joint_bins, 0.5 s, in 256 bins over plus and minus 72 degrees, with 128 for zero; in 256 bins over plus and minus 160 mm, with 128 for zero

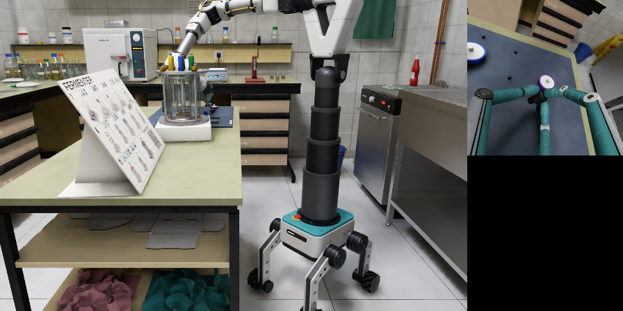R joints 85 70 -126 90 -101 102 83, 204 -560 887, -69 -43 -59, -52 85 -1, 12, tips 0 -17 199, 3 2 199, -14 8 200. Torso joints 451. Base. Camera 1223 870 1157, -61 -74 -30, -77 64 0

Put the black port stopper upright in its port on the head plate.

113 106 124 102 138 142 92 0 128 128 128 128 128 128 129 127 127 128 128 128 128
